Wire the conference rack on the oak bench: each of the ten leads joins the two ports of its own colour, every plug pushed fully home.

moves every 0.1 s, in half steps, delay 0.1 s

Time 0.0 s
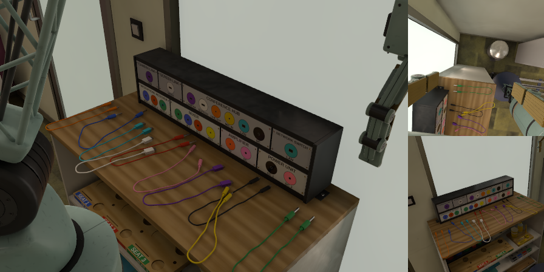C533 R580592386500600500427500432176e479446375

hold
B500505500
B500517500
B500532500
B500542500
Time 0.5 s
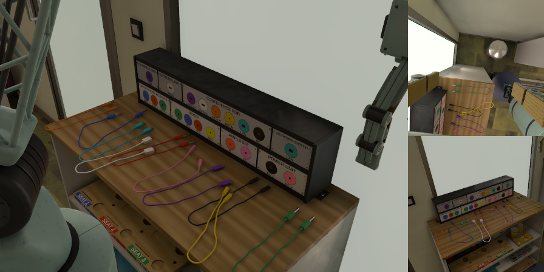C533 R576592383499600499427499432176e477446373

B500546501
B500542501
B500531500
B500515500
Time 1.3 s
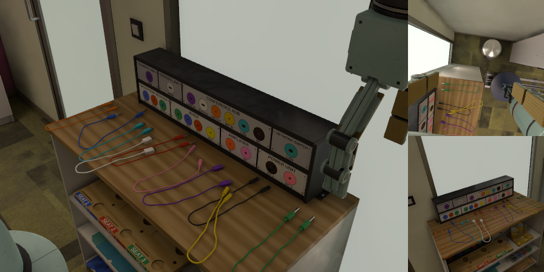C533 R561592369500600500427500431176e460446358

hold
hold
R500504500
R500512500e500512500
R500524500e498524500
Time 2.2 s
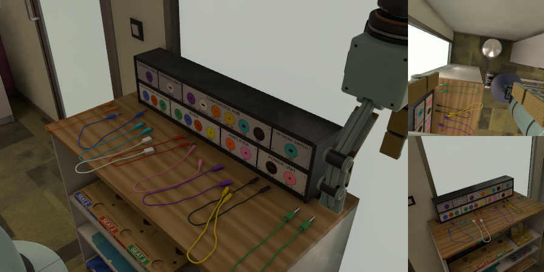C533 R561601369500600500427500431176e461453358

R500546500e502542500
R500538500e498540500
R500538500e498540500
R500540500e498540500
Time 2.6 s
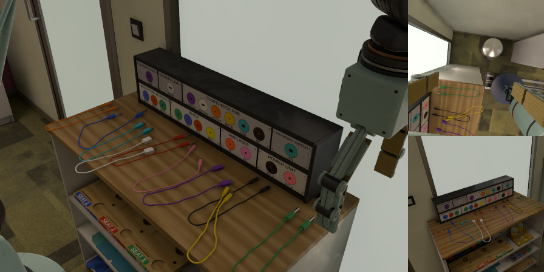C533 R561611369500600500427500431176e461463358

R500542500e500542500
R500542500e500542500
R500542500e500542500
R500542500e500542500
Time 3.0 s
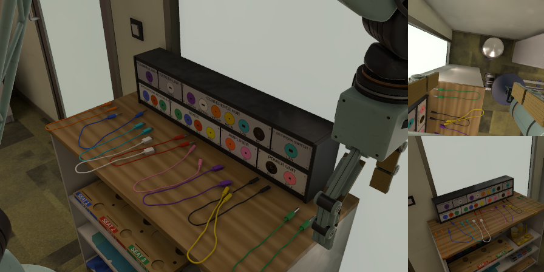C533 R561620369500600500427500431176e461472358

R500542500e500542500
R500540500e498540500
R500540500e500540500
R500536500e498538500
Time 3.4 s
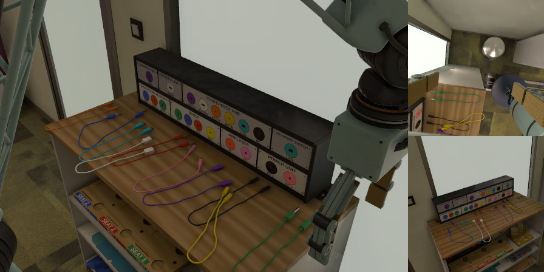C533 R561629369500600500427500431176e461481358

R500538500e498540500
R500540500e498542500
R500540500e498542500
R500532500e496538498
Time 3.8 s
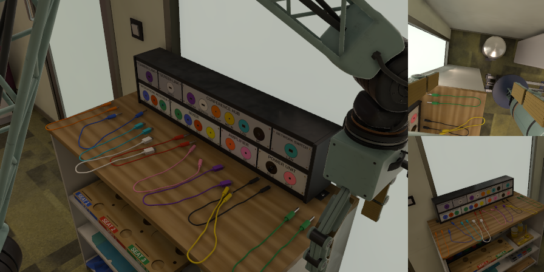C533 R561638369500600500427500431176e461490358

R500520500e494528499
R500510500e498514500
hold
hold
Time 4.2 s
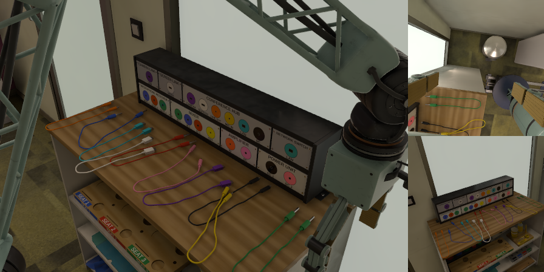C533 R561642369500600500427500431176e460496358

R489506513500508500460
R477510530502516500460
R459512554502518500460
R446516571502520500460
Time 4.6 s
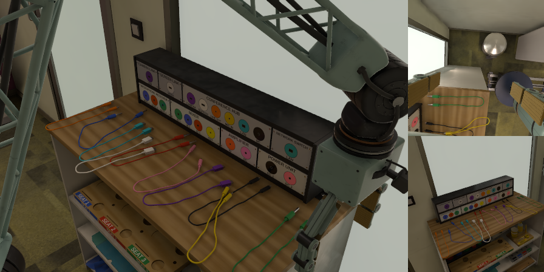C533 R557643374500600501422501438165e459496359

R439520582502524500460
R437522584502526500460
R436522586504528502460
R436520586506528501460
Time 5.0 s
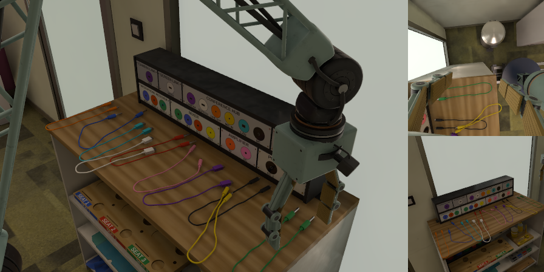C533 R544648392501600500412501453115e452493365

R437520584506528501460
R435522584506528501460
R436522586506528501461
R438520586506528501500
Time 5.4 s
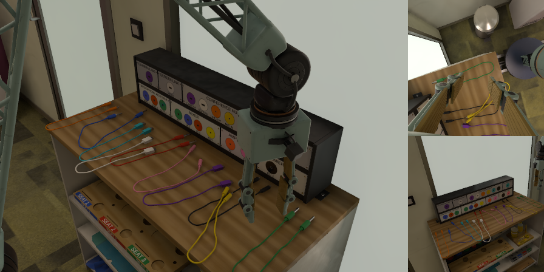C533 R530652410503600502403503474058e446492371

R436520586506528501500
R435520584508528503500
R435522584508528503500
R437522584506528503500
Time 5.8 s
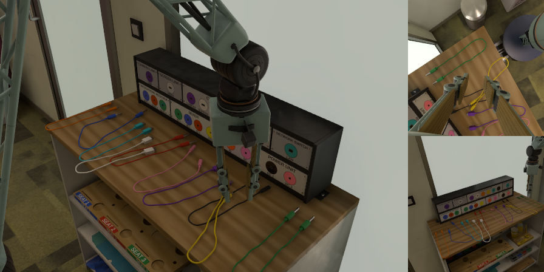C533 R516657429504600503400504496041e441492378

R438522586506528501500
R438520586506528501500
R436520586508528503500
R437522584508528503500
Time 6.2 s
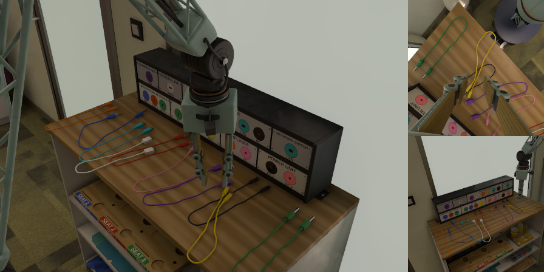C533 R502661448506600503402505518041e438493387

R437522584506528503500
R436522586506528503500
R438522586506528501500
R438522586506528501500
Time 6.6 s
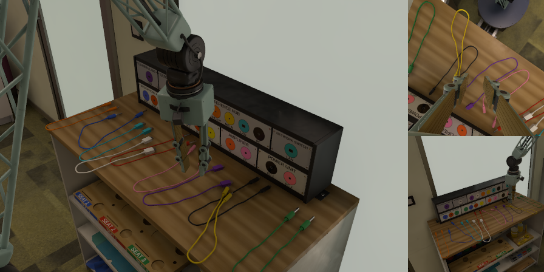C533 R488666467507600504408505540041e435495398

R436522588508528503500
R436522586508528503500
R436520586506528503500
R438520586506528503500
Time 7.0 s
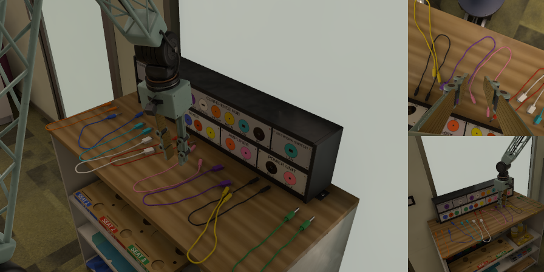C533 R474671486509599505420504559040e431498410

R438522586506528501500
R436522586506528501500
R436522588506528501500
R437524584506528503500
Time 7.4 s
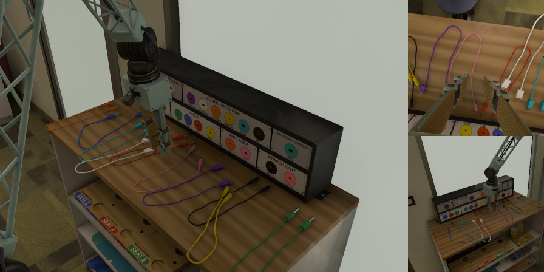C533 R460675504511599504435504576041e426503424

R439524584506524503500
R447522575506522501500
R463522554504518502500
R479520534504514502500
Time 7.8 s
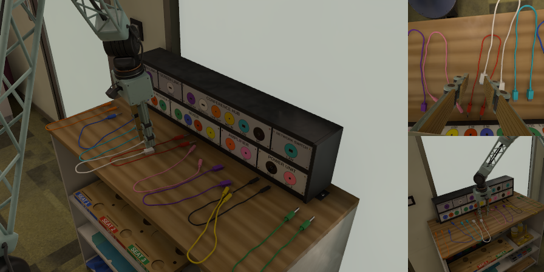C533 R448680521512599504450502587041e420510437

R493512515504508502500
R498504504504502502500
R502500500504500502500
hold
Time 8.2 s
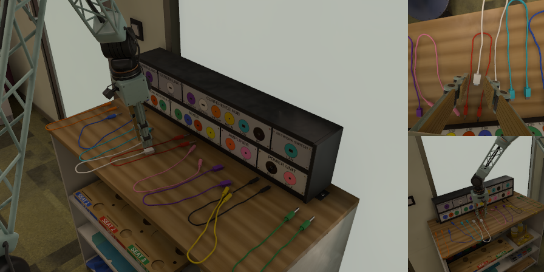C533 R446683524511599505455501589041e419513442

R500502500
R502512504
R505526506
R507538507
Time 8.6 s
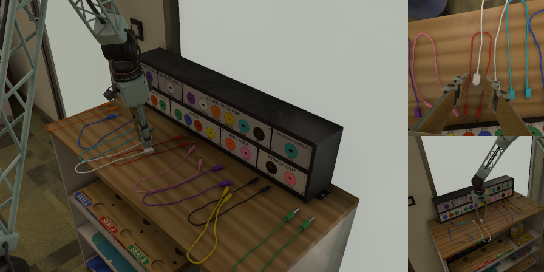C533 R446684525511599506455500589041e419513442

R505542506500502500500
R505536506
R502524502
R502512500
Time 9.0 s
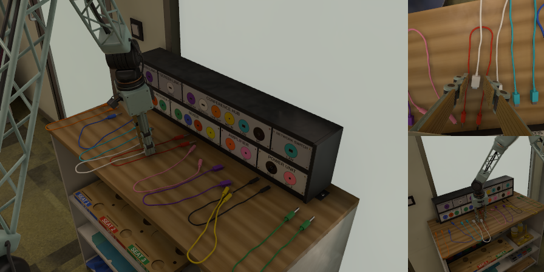C533 R448693526511599505456500590041e421517448

hold
R500504500500500500490
R500502500500500500490
R500502500500500500490
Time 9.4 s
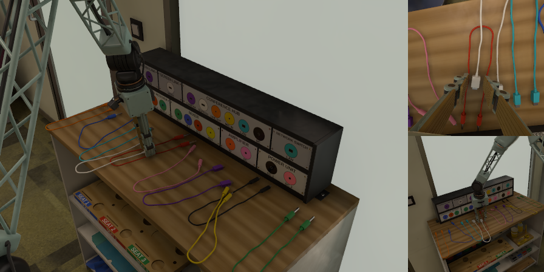C533 R448693526511599505456500590035e421518448

R500502500500500500490
R500502500500500500490
R500502500500500500490
R500502500500500500490
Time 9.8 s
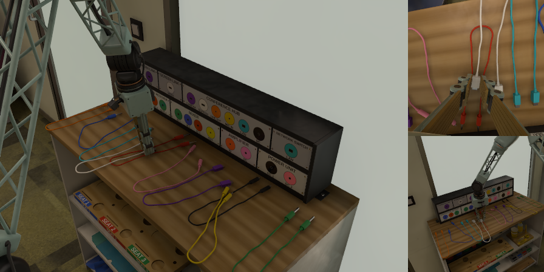C533 R448693526511599505456500590021e421518448

R500502500500500500490
hold
hold
R500484498500498500500
R502462498500494500500
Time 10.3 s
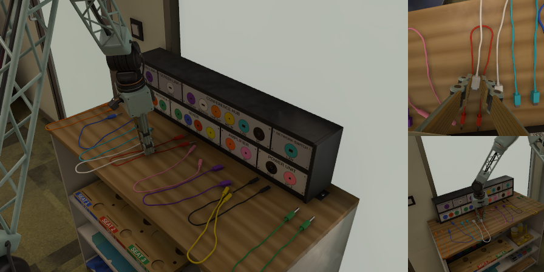C533 R448693526511599505456500590020e421518449

R520440500500490500500
R541434506500488500500
R561434512498488500500
R574440517498488500500
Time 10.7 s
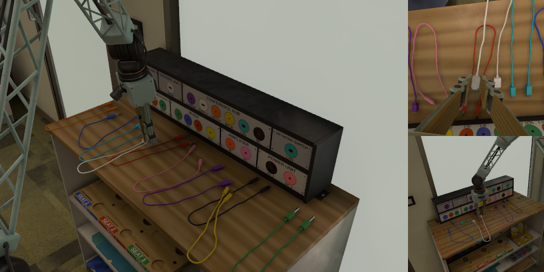C533 R452682526510599507450500586020e422513441

R580444521500488500500
R580442519500486498500
R580444519500486498500
R580446519500488498500
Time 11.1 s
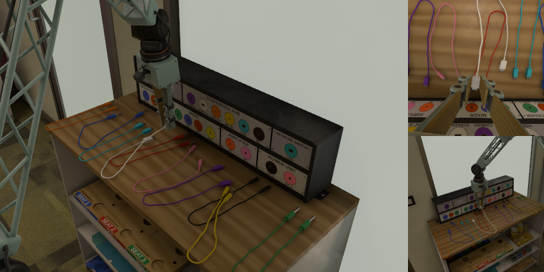C533 R469669530508599507441499581020e430512437

R576452519502488498500
R568460520502490496500
R552476519500492496500
R534492519500494496500
